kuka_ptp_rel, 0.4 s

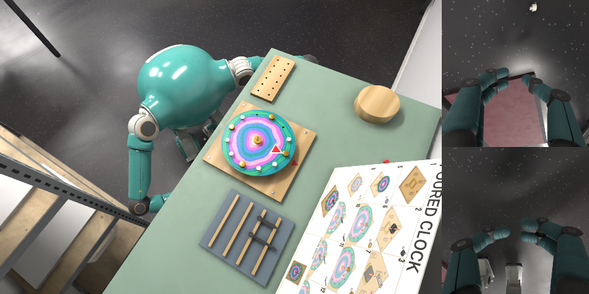R joints 87 58 -74 115 -129 76 -8, 451 -135 229, 1 1 -100, 0 -100 -1, 15, tips 0 -17 130, 12 16 131, -12 15 131. L joints 52 87 -65 84 -97 29 -73, 387 526 131, -1 0 -100, -1 -100 0, 22, tips 0 20 146, 12 -19 146, -12 -19 146. Torso joints 28. Base. Camera 816 -162 1594, -41 14 -90, 52 85 -10

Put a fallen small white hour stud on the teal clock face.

R: PTP_REL {A1 -0.01, A2 0.11, A3 0.01, A4 0.30, A5 -0.15, A6 0.09, A7 0.19}
R: GRIP(15.2)
L: PTP_REL {A1 -0.10, A2 0.22, A3 0.00, A4 0.32, A5 -0.22, A6 -0.19, A7 0.30}
L: GRIP(21.8)
SET_base({forward 47.0, left 16.8, turn_left -1.99})
